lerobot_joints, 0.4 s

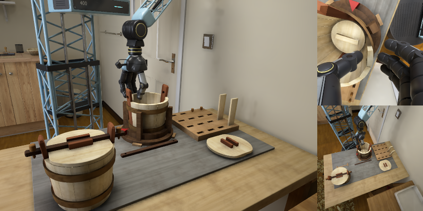R joints -48 78 -41 136 124 47 91, 435 10 176, 4 -3 -100, -99 13 -4, 30, tips 0 -27 176, 30 37 178, 0 26 178, -30 36 178. Torso joints 864. Base. Camera 1130 -682 471, -59 73 -34, 77 63 3
{"j1.pos": -47.6, "j2.pos": 77.8, "j3.pos": -40.7, "j4.pos": 135.7, "j5.pos": 124.2, "j6.pos": 46.8, "j7.pos": 90.7, "grip.pos": 20, "thumb_x.pos": 0.0, "thumb_y.pos": -27.3, "thumb_z.pos": 176.0, "index_x.pos": 30.3, "index_y.pos": 36.6, "index_z.pos": 177.9, "middle_x.pos": 0.0, "middle_y.pos": 26.1, "middle_z.pos": 178.1, "ring_x.pos": -30.3, "ring_y.pos": 36.1, "ring_z.pos": 178.2, "t1.pos": 863.8, "forward.pos": 0.0, "left.pos": 0.0, "turn_left.pos": 0.0}

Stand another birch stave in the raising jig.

{"j1.pos": -50.3, "j2.pos": 73.3, "j3.pos": -45.7, "j4.pos": 139.3, "j5.pos": 117.8, "j6.pos": 47.9, "j7.pos": 85.8, "grip.pos": 20, "thumb_x.pos": 0.0, "thumb_y.pos": -27.5, "thumb_z.pos": 176.0, "index_x.pos": 30.3, "index_y.pos": 36.8, "index_z.pos": 178.5, "middle_x.pos": 0.0, "middle_y.pos": 25.9, "middle_z.pos": 178.0, "ring_x.pos": -30.3, "ring_y.pos": 36.9, "ring_z.pos": 177.9, "t1.pos": 865.1, "forward.pos": -0.1, "left.pos": -0.3, "turn_left.pos": 0.0}
